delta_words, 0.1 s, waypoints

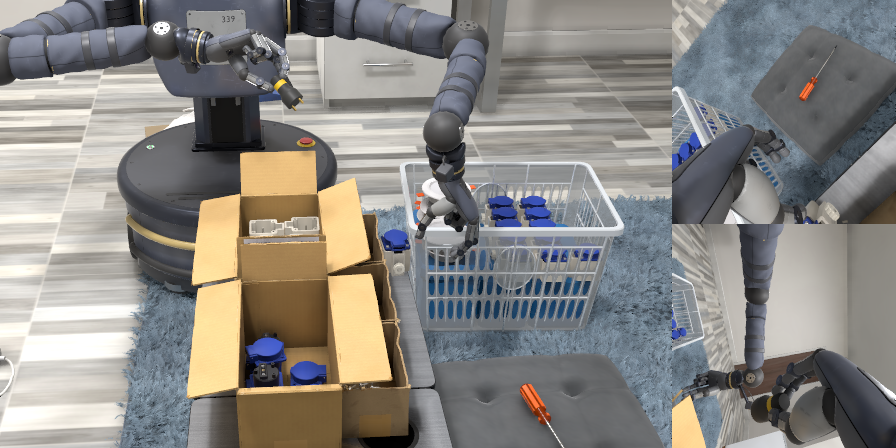R -108 623 1571, 66 51 -55, 75 -51 43, 14, tips 16 31 124, 25 59 126, 7 62 125, -10 43 56, -22 42 51. L 201 904 1461, -45 89 4, -89 -45 11, 60, tips 15 -9 124, 24 -84 125, 6 -84 125, -10 -40 66, -21 -39 59. Camera 1254, 0 51 86, 100 -1 0

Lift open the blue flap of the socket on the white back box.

R near 1 close 14t503534485i496482492m498484492r500500500l500500500 L right 7 away 7 tipnear 10 cw 7 tipleft 5 open 1t500500500i500501500m500500500r500500500l500500500
